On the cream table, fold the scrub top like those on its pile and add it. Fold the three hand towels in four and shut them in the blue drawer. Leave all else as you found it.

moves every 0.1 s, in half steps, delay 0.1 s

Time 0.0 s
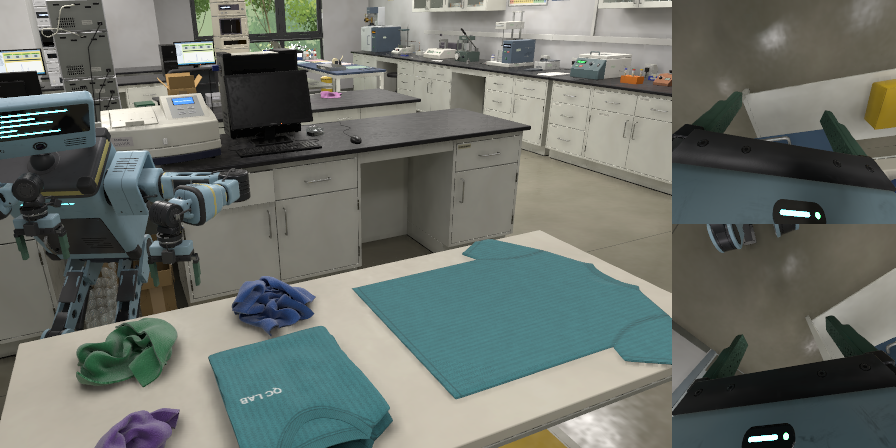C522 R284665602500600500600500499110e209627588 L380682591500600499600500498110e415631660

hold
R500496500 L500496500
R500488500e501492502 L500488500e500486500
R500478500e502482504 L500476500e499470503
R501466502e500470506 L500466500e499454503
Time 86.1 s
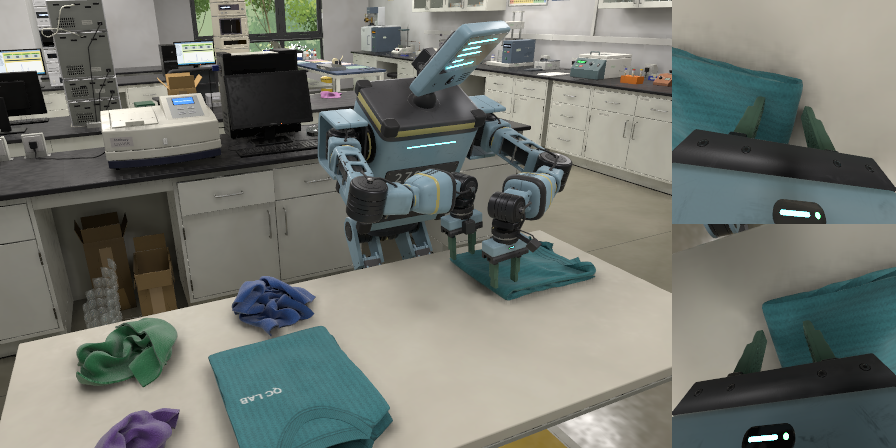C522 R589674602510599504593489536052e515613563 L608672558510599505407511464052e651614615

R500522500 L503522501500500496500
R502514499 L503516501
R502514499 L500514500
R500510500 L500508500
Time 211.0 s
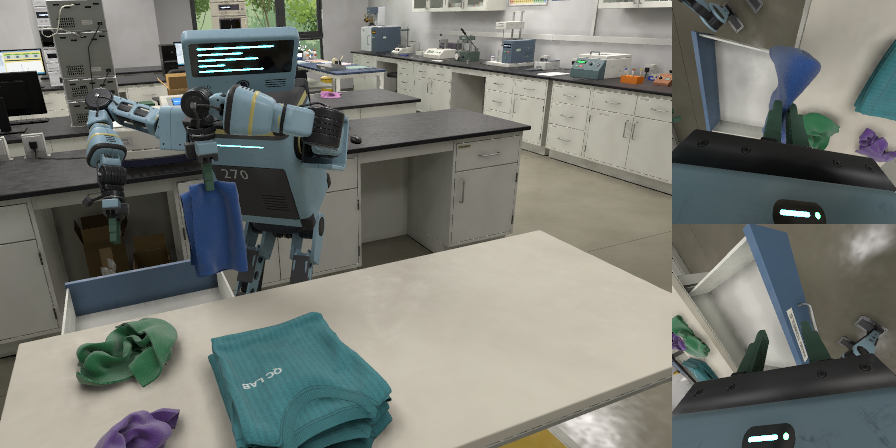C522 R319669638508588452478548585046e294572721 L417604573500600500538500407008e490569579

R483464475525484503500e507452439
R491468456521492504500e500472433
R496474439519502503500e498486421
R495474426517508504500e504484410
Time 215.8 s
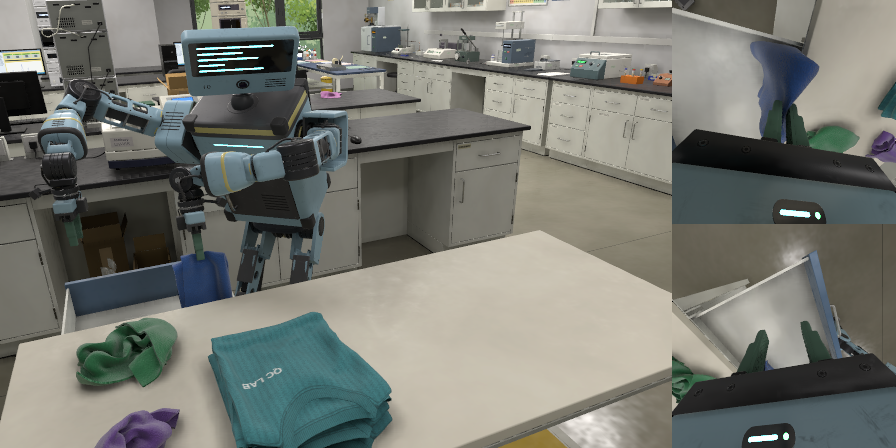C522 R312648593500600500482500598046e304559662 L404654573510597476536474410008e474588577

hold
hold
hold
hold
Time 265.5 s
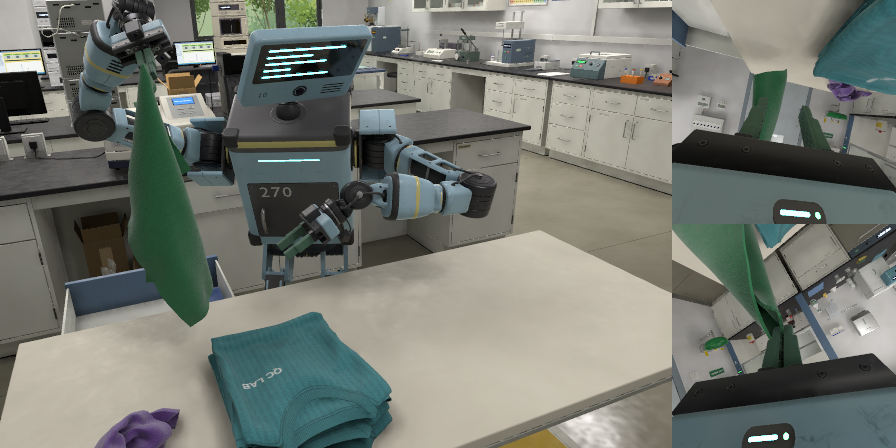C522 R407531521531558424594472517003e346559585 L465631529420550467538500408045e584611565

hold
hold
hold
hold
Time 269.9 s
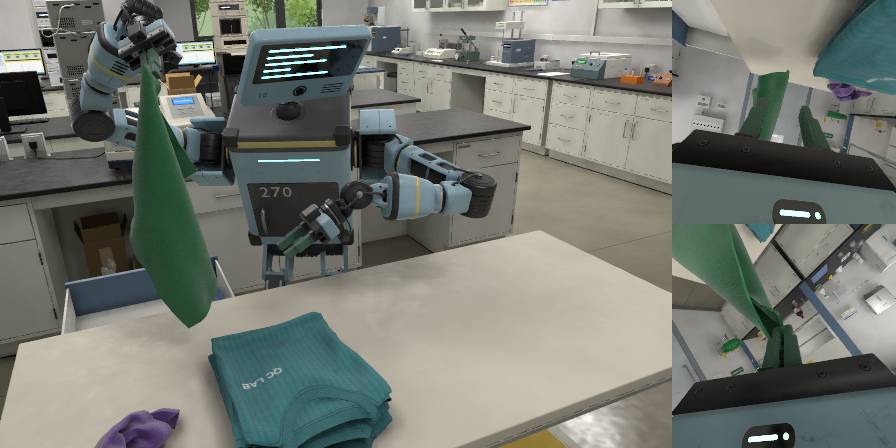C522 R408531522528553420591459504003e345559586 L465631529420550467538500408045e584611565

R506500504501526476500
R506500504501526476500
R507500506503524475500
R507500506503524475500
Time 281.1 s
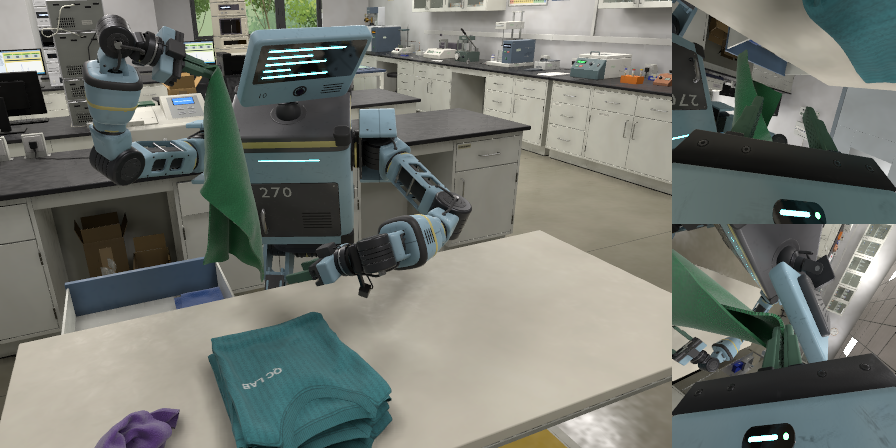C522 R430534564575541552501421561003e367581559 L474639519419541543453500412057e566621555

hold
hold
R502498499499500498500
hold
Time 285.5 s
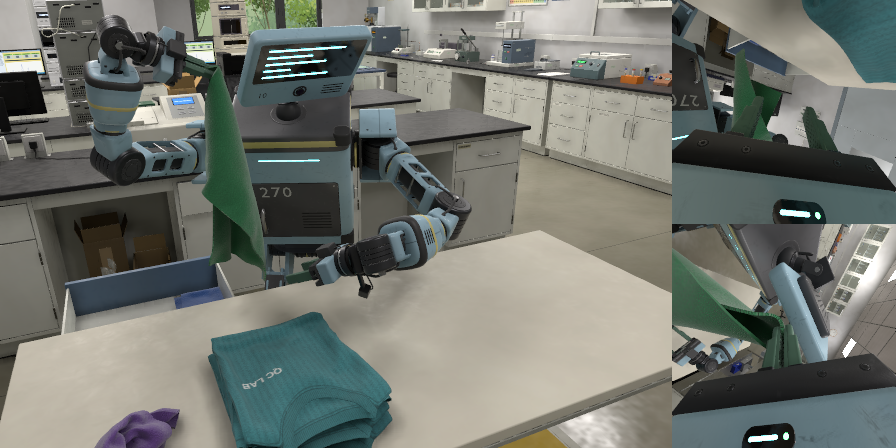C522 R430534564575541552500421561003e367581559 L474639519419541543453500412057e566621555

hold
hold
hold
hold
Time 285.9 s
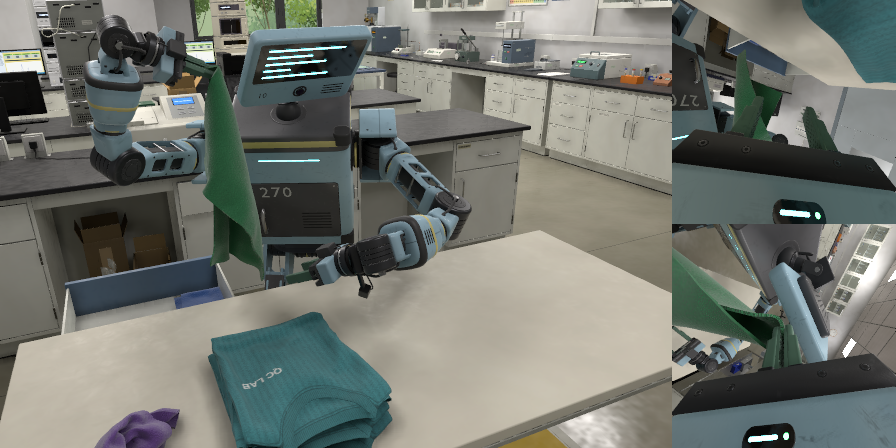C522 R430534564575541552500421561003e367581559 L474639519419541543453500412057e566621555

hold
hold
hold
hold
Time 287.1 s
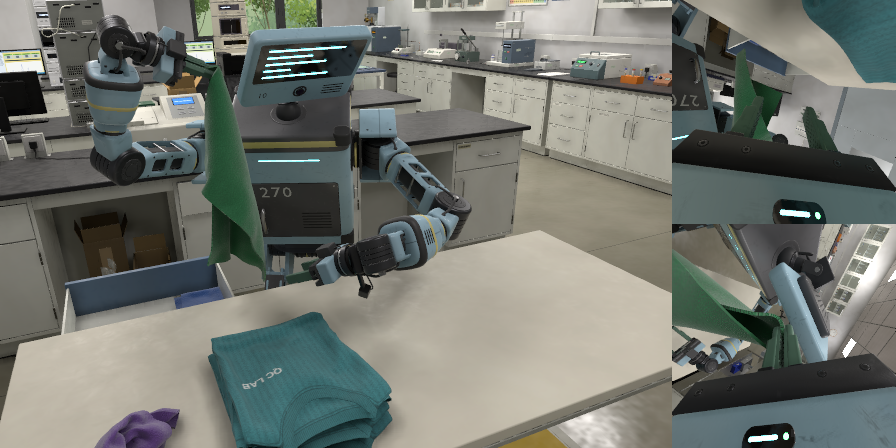C522 R430534564575541552500421561003e367581559 L474639519419541543453500412057e566621555

hold
hold
hold
R500500500491494493500
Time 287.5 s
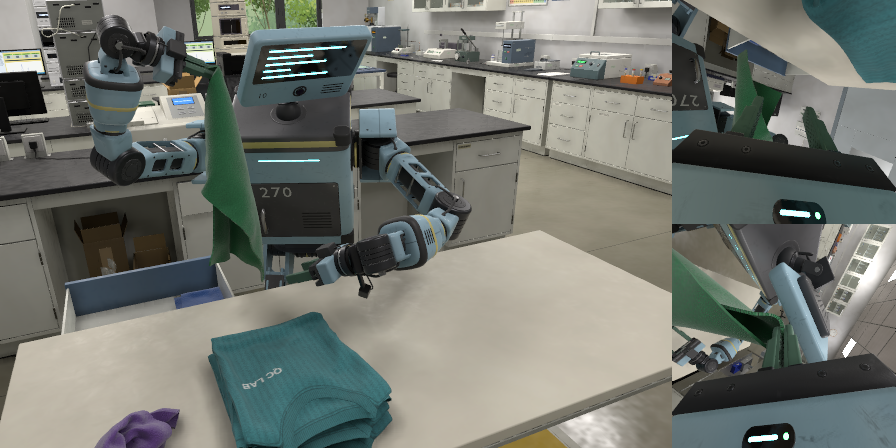C522 R430534564575541552500421561003e367581559 L474639519419541543453500412057e566621555

R500500500479490487500
R499498498474488485500
R499498498474488485500
R500500500474488485500
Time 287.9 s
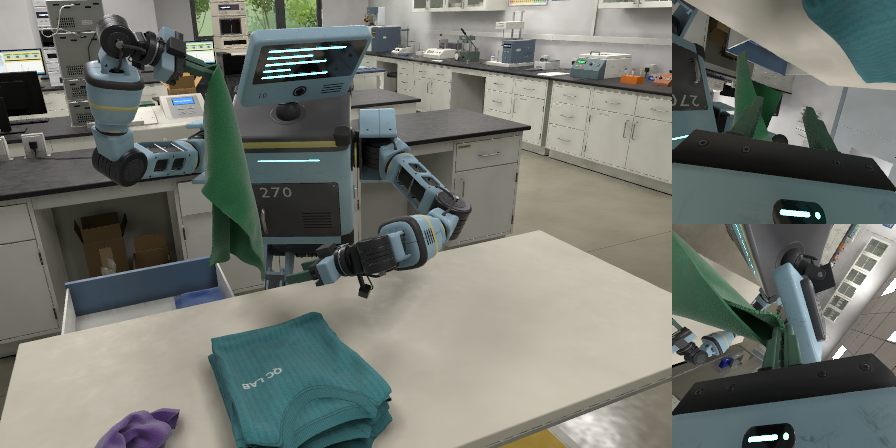C522 R430534564575542552491429570003e369582558 L474639519419541543453500412057e566621555

R500500500474488485500e506500498
R499500498474486485500
R499500498475486487500
R500500500475488487500
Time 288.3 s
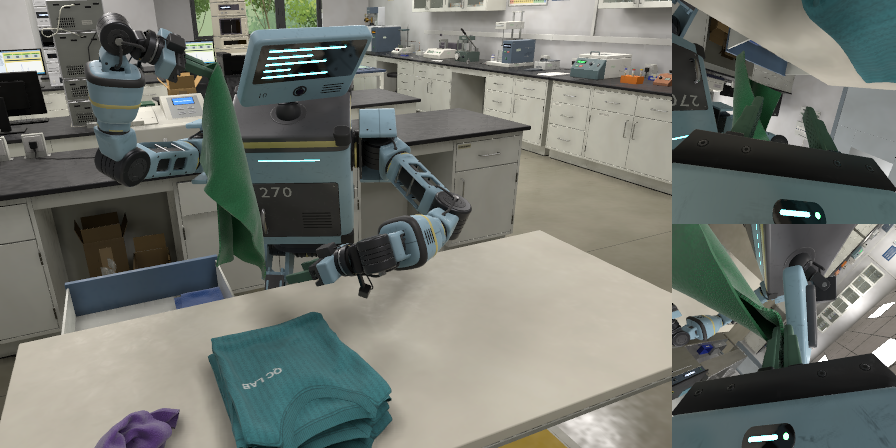C522 R430534564575543551477446581003e371582558 L474639519419541543453500412057e566621555

R500500500474488485500
R500500500474488485500
R499500498474488485500
R499498498474488485500
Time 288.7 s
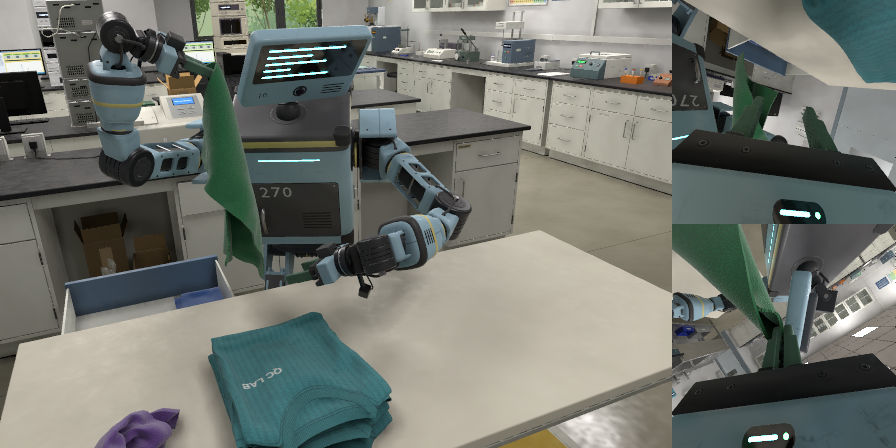C522 R430534563575545549464465586003e374582556 L474639519419541543453500412057e566621555

R500500500474488485500
R500500500474488485500
R500500500475486487500e498496501
R499498498475486487500e489492505 Le500496500
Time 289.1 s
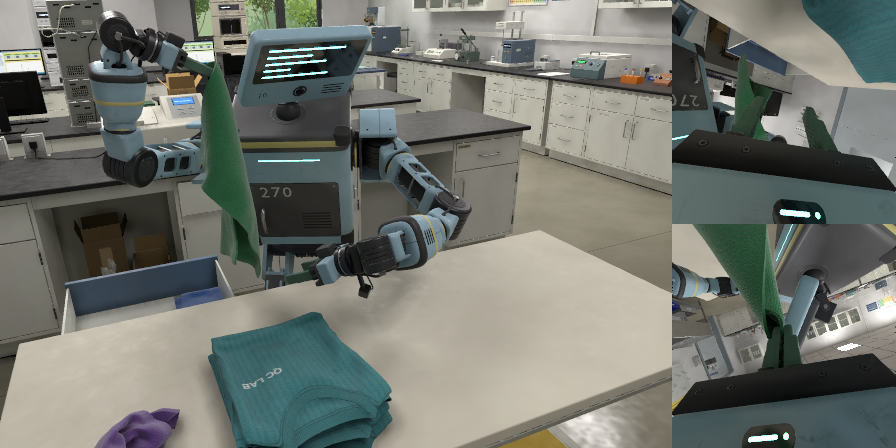C522 R430534563575546547455484588003e376582555 L474639519419541543453500412057e566621555

R499498498474488485500
R500498500474488485500e494494502
R501502497474488485500e485502506
R500498500474488485500
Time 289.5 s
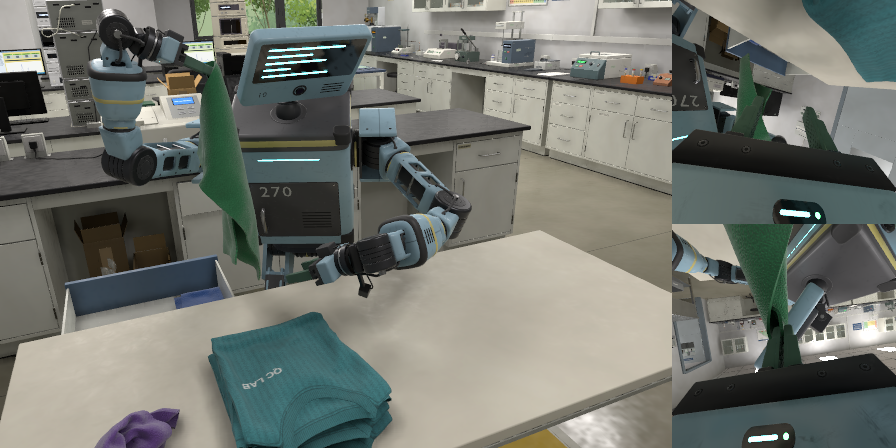C522 R430534563576547546445508583003e375581556 L474639519419541543453500412057e566621555

R501498502474488485500
R501502497474488485500e496506502
R501498497474488485500e487498505
R498498501475488487500
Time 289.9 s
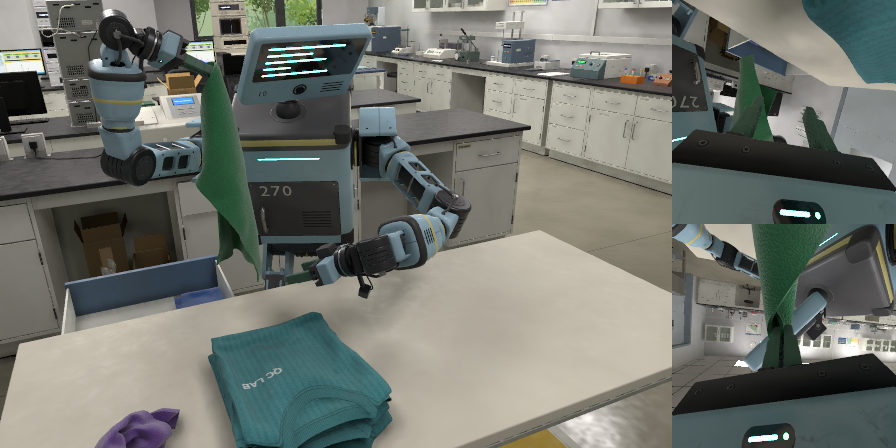C522 R430533563577547544440530574003e374581556 L474639519419541543453500412057e566620556

R499500498477488486500
R502496499484492492500
hold
hold
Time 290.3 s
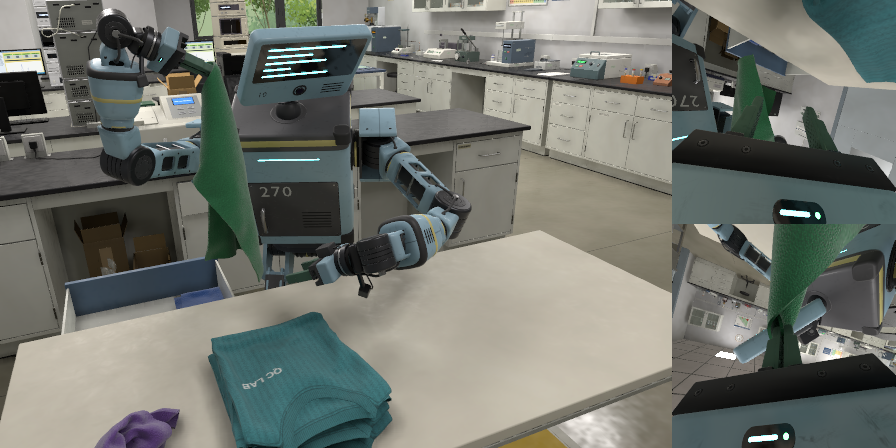C522 R430533563577547542437546563003e374581556 L474639519419541543453500412057e566621556

hold
hold
hold
hold
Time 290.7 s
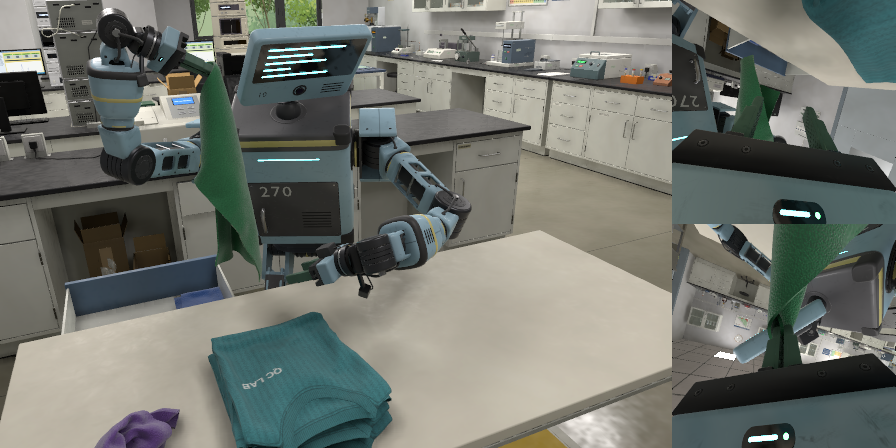C522 R430533562577547542437546563003e374581556 L474639519419541543453500412057e566621556

hold
hold
hold
hold
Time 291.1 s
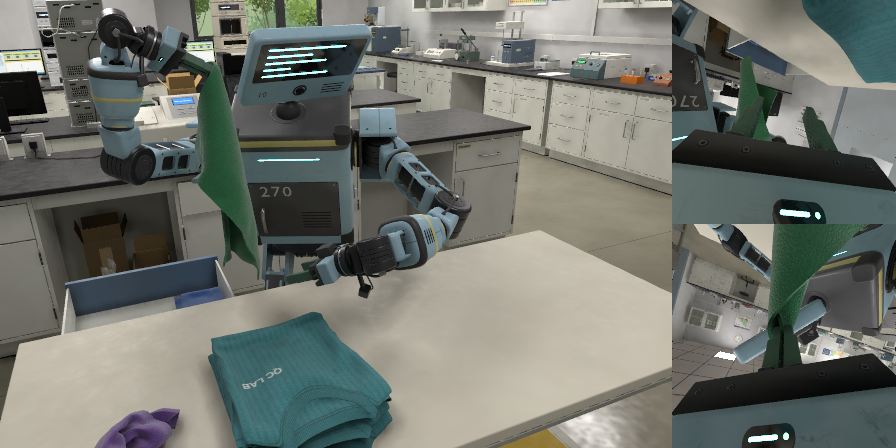C522 R430533562577547542437546563003e374581556 L474639519419541543453500412057e566621556

hold
hold
hold
hold
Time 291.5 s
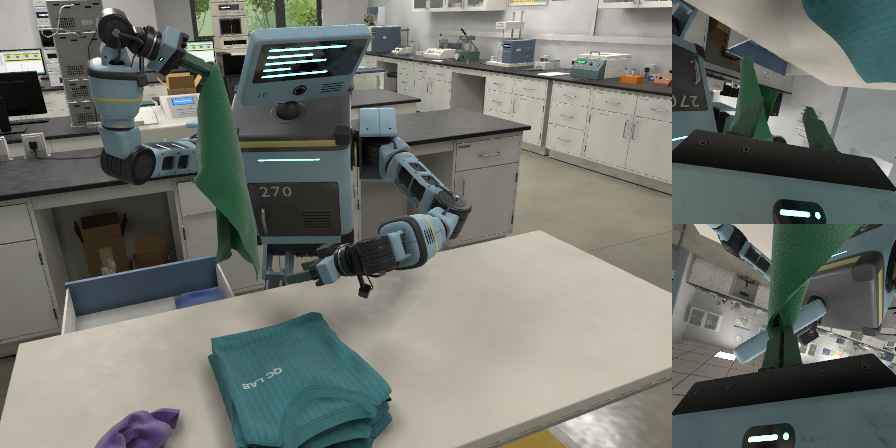C522 R430533562577547542437546563003e374581556 L474639519419541543453500412057e566621556

hold
hold
hold
hold
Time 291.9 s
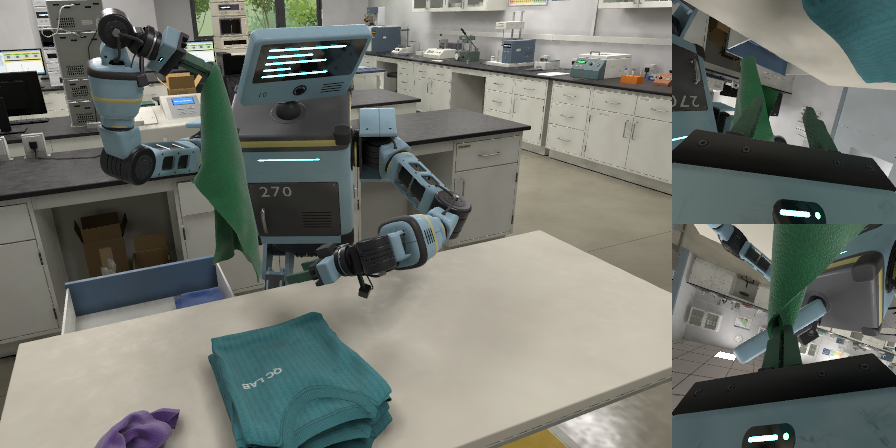C522 R430533562577547542437546563003e374581556 L474639519419541543453500412057e566621556

hold
hold
hold
hold
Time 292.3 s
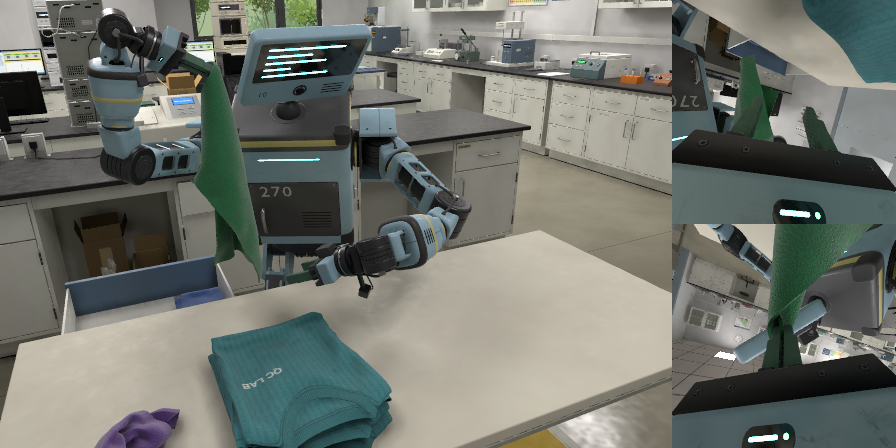C522 R430533562577547542437546563003e374581556 L474639519419541543453500412057e566621556

hold
hold
hold
hold
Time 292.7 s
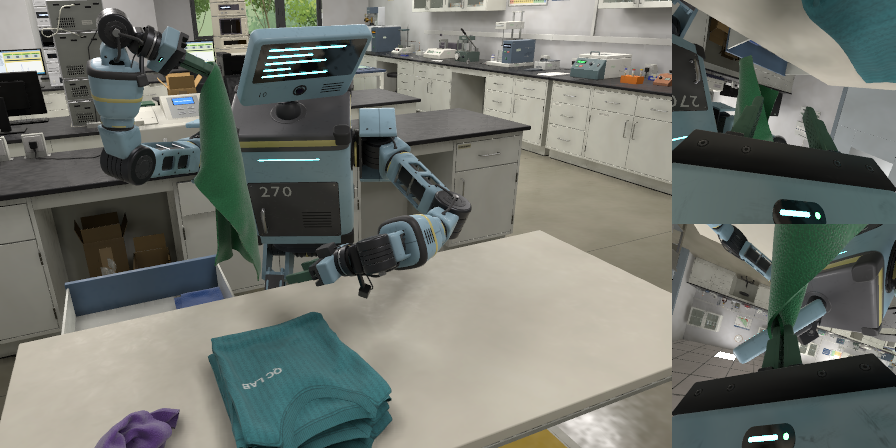C522 R430533562577547542437546563003e374581556 L474639519419541543453500412057e566621556

hold
hold
hold
hold
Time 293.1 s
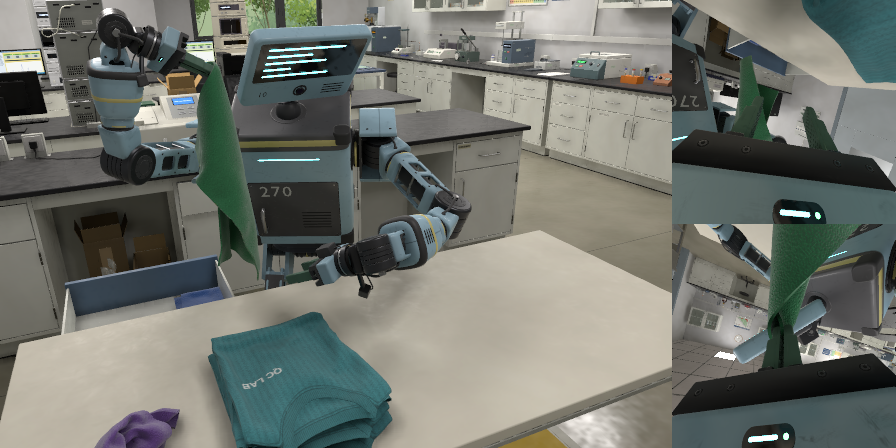C522 R430533562577547542437546563003e374581556 L474639519419541543453500412057e566621556

hold
hold
hold
hold
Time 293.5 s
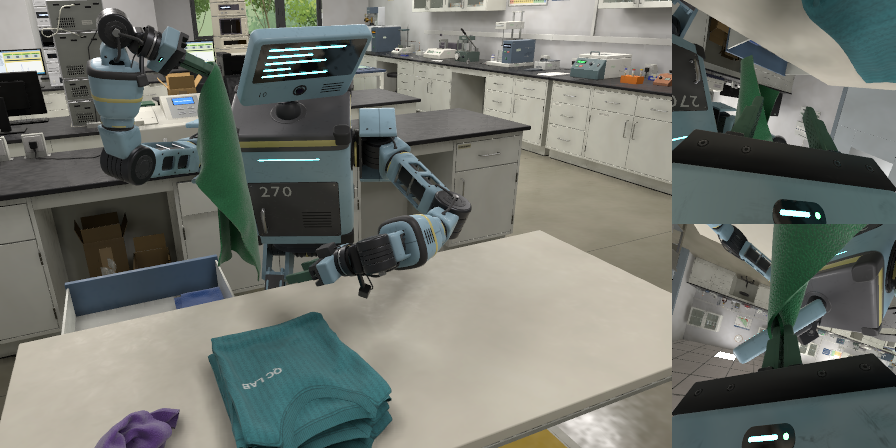C522 R430533562577547542437546563003e374581556 L474639519419541543453500412057e566621556

hold
hold
hold
hold
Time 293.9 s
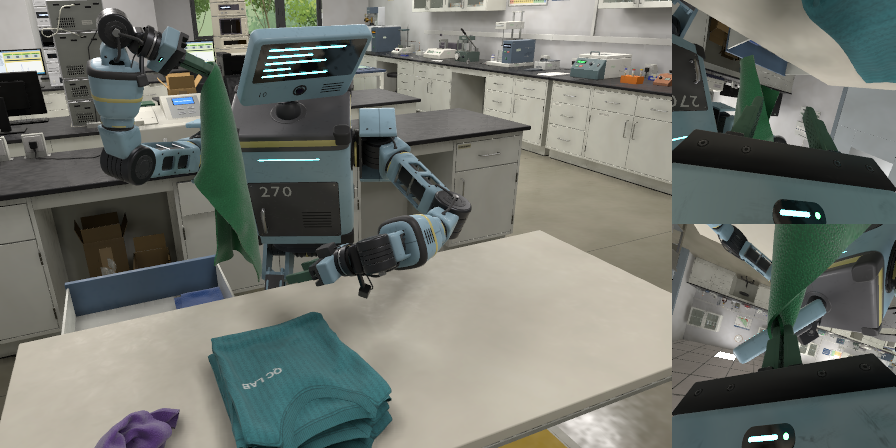C522 R430533562577547542437546563003e374581556 L474639519419541543453500412057e566621556

hold
hold
hold
hold
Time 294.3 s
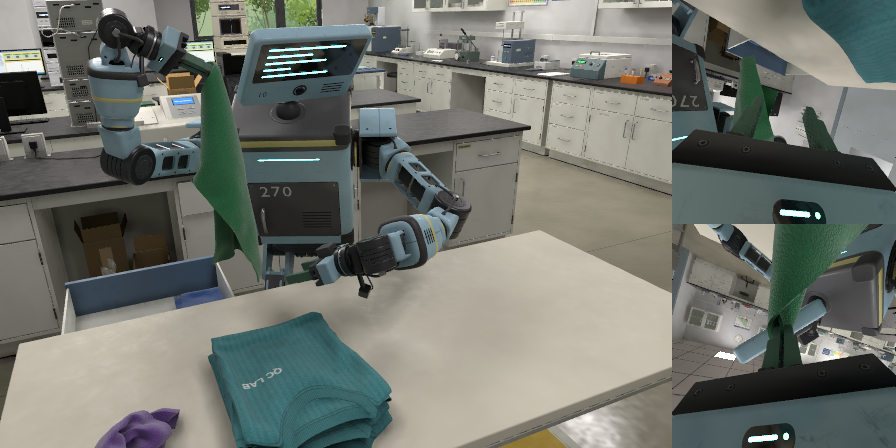C522 R430533562577547542437546563003e374581556 L474639519419541543453500412057e566621556

hold
hold
hold
hold
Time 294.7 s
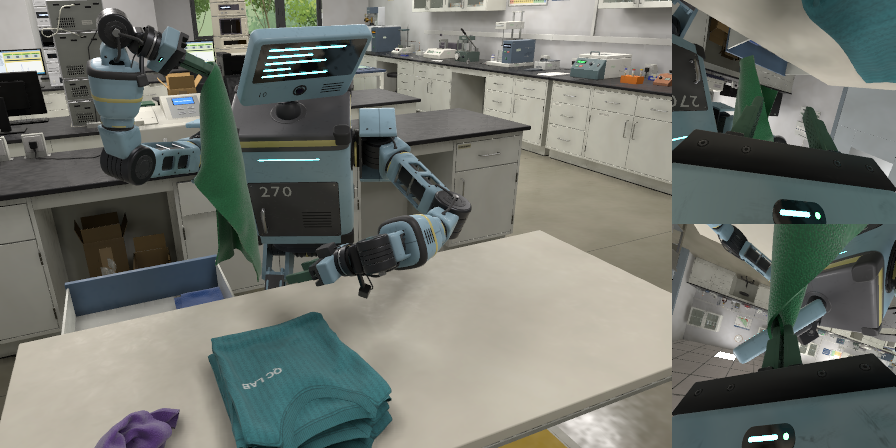C522 R430533562577547542437546563003e374581556 L474639519419541543453500412057e566621556

hold
hold
hold
hold
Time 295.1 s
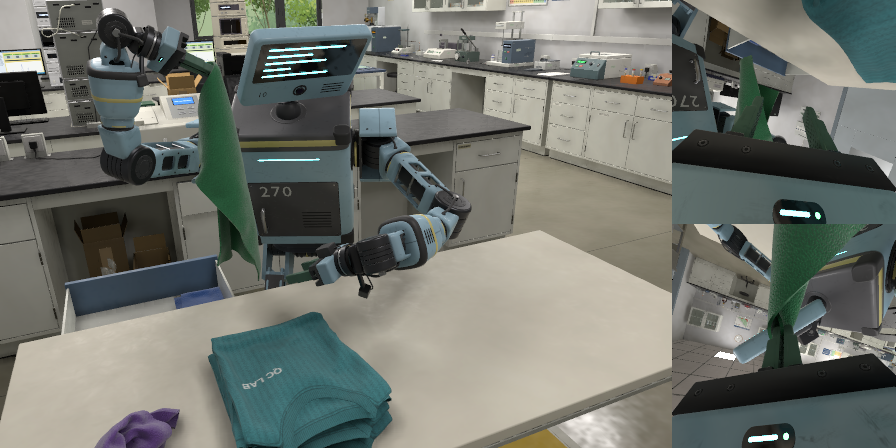C522 R430533562577547542437546563003e374581556 L474639519419541543453500412057e566621556

hold
hold
hold
R506500504 L480500504500512500504
R511500506499498498500 L460498508500524500500
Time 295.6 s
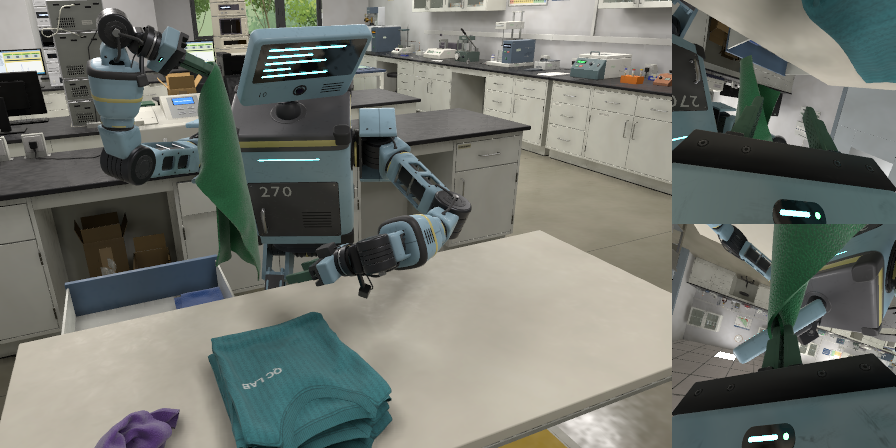C522 R430533562577547542437546563003e374581556 L474639519419541543453500412057e566621556

R510500504 L450498510501528502500
R510500504 L451500507501528502500
R516500506 L452498509500528500500
R516500506 L454498508500528500500
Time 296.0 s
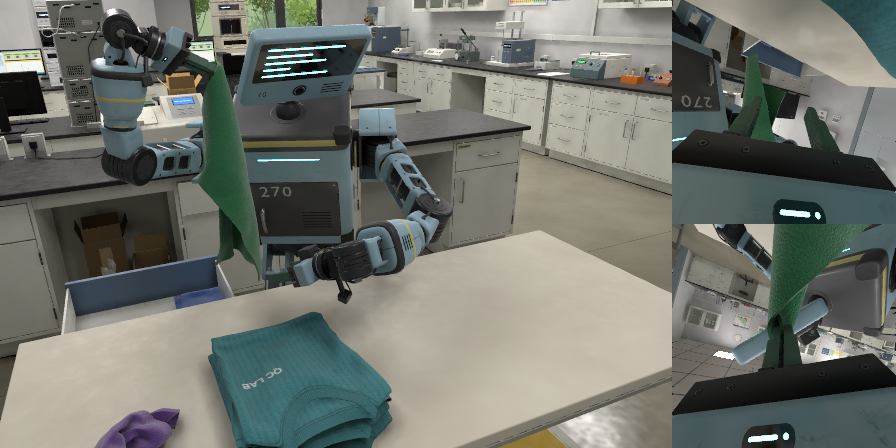C522 R432533564577547543437547562003e376581556 L464639520429540558437500423061e551620550

R513500505 L454498508500528500500
R511500506 L453498511501528502500
R513498505 L452498524501524502500
R513498505 L453500537502520499500e450492499
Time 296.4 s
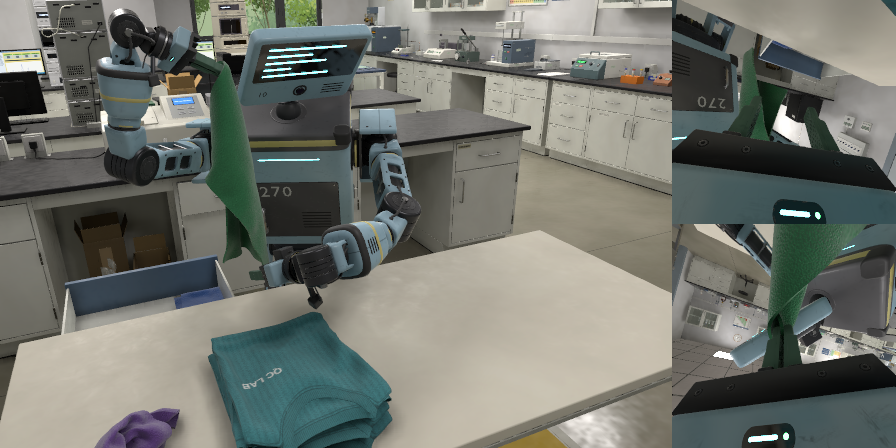C522 R435533565577547543437547562003e377581555 L454639523443539572422500438061e531617546

R516500506 L454500545502518499500e461496499
R516500506 L454500545501516502500e462500503
R514498507 L453498543501516502500
R511500506 L456500540500514500500
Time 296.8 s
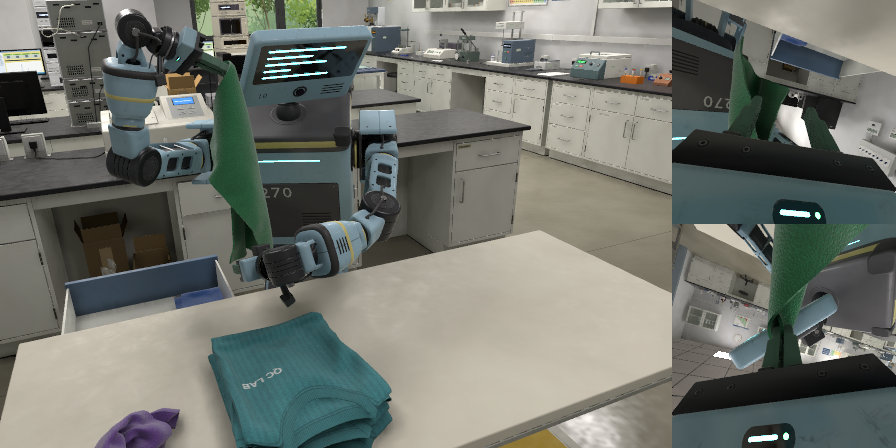C522 R439533566577547543437547562003e379581555 L444639532453538580414500450061e520616546

L471500525500510500500
R503500501 L490500508
hold
hold
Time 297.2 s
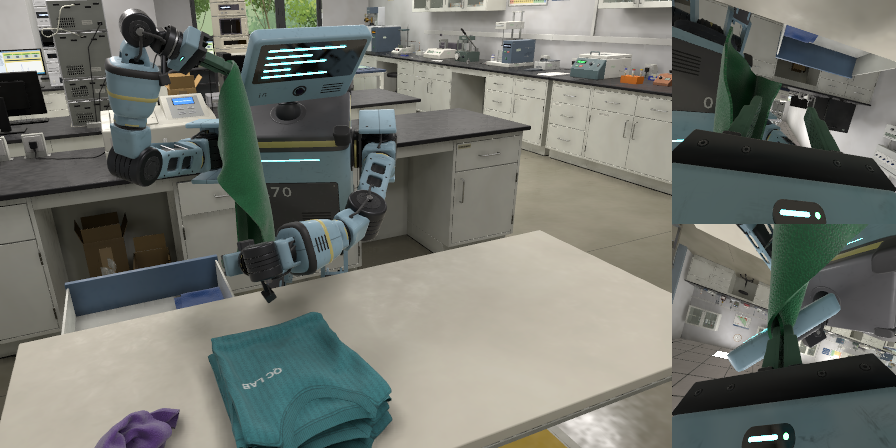C522 R440533567577547543437547562003e379581554 L438639537459538583410500456061e514616547

hold
hold
hold
hold
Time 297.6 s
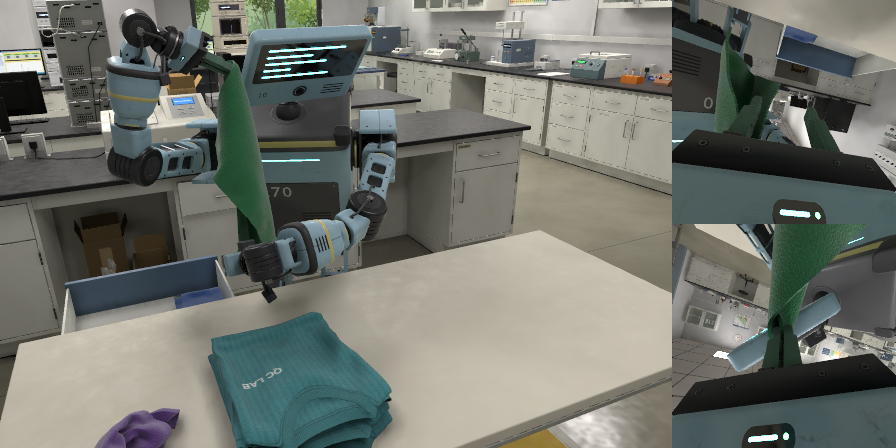C522 R440533567577547543437547562003e379581554 L438639537459538583410500456061e514616547

hold
hold
hold
hold
